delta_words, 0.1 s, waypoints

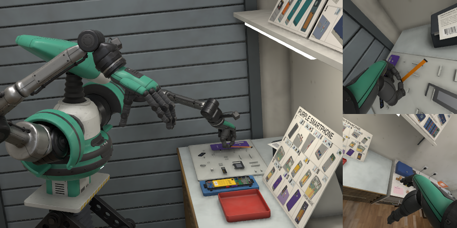R -88 349 1201, 0 100 0, 97 0 -25, 96, tips 15 -12 123, 21 106 124, 4 106 125, -13 107 122, -28 104 102. L 169 750 2099, 0 100 0, -55 0 -83, 1, tips 18 -34 107, 19 -56 108, 7 -45 64, -10 -42 58, -22 -41 52. Base. Camera 1650, -2 27 96, 100 9 0

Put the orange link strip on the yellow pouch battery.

R left 1 tipaway 0 L up 3 near 21 cw 10 close 1t500496498i501503497m500500500r500502501l500500500
